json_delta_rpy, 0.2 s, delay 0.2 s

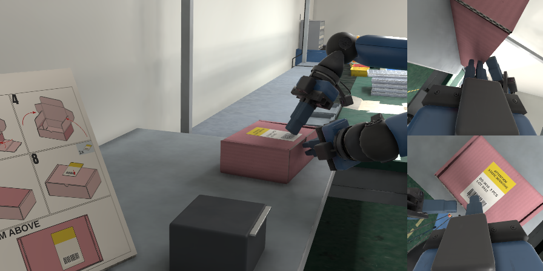R 447 -8 92, 34 49 -80, 83 -56 1, 0. L 393 30 62, 70 -64 -31, 41 0 91, 7. Base. Camera 158 1086 358, 41 -87 -25, -90 -43 2

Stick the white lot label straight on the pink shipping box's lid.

{"right": {"position": {"x": 0.4, "y": -15.2, "z": 11.8}, "grip": 0.24}, "left": {"position": {"x": -0.7, "y": 6.8, "z": 13.9}, "rotation": {"roll": -0.1, "pitch": 3.1, "yaw": 0.0}, "grip": 0.21}}
